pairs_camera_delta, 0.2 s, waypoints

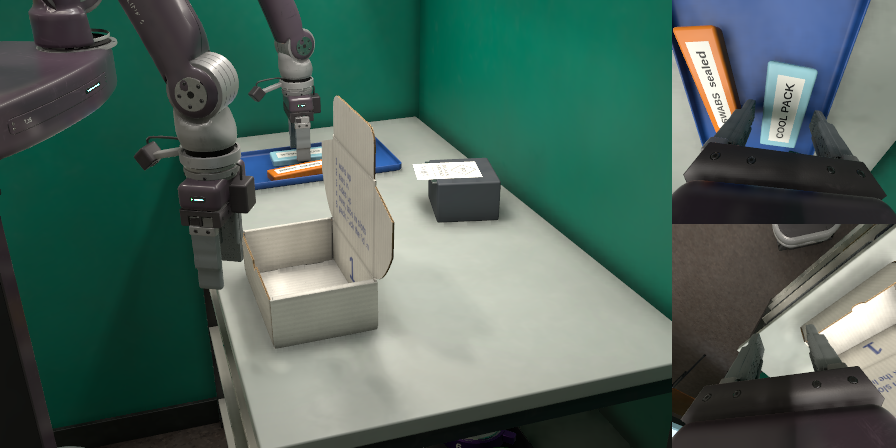R -140 50 940, 3 90 43, 22 -42 88, 60. L -77 -161 1638, 3 90 43, -21 -41 89, 77. Base. Camera 585, -4 -90 -43

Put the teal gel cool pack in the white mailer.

R: position x=+0 y=+0 z=+0 rotation rx=+0.1 ry=+0.0 rz=+0.0 | L: position x=+0 y=+9 z=+5 rotation rx=+0.1 ry=+0.1 rz=-0.1 | base forward=+0 left=+0 turn_left=+0.0
